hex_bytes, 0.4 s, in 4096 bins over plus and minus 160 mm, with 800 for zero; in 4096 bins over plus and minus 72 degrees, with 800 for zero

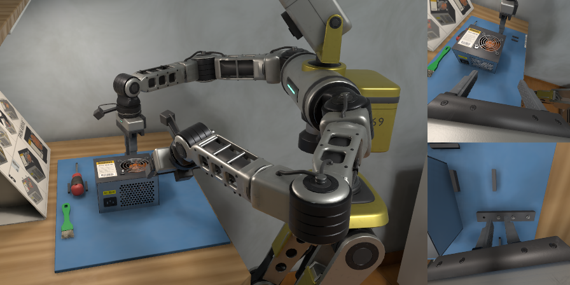R -233 559 1204, 0 100 1, -49 0 87, 24. L -90 465 915, -30 64 71, 92 0 39, 88. Base. Camera 612, 1 40 92, 100 -2 0

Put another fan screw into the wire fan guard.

8038018DE800800800C7E800800800800800800343800800800
